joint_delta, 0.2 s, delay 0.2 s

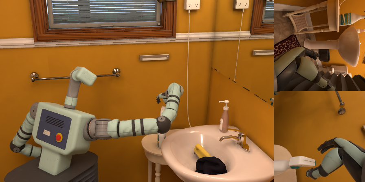R joints 84 84 -37 82 148 -81 -44, 643 -309 954, 40 14 -91, 16 96 22, 60, tips 13 3 104, 18 76 106, 4 76 105. L joints -2 35 -32 108 136 -54 34, 258 45 605, -29 -86 41, -61 50 61, 81, tips 13 10 103, 18 -89 104, 3 -90 105. Torso joints 76. Camera -945 -1186 1700, 78 53 -34, 56 -83 0

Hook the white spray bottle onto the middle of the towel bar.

R523443523419596289326501t500500500i500501500m500499500 Lt500500500i500500500m500500500
